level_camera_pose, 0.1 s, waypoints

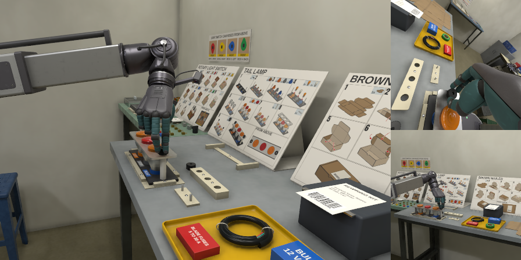R -69 189 647, 0 100 1, -7 1 -100, 20, tips 15 30 122, 24 65 123, 5 65 123, -7 27 65, -17 31 56. Base. Camera 282, 1 23 97, 100 -3 0
R483547412500600501493501400020t500500500i500500500m500500500r500500500l500500500 B500500500

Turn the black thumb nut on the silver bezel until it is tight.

R483546412500600500571500429028t500496500i500505500m500504500 B500501500
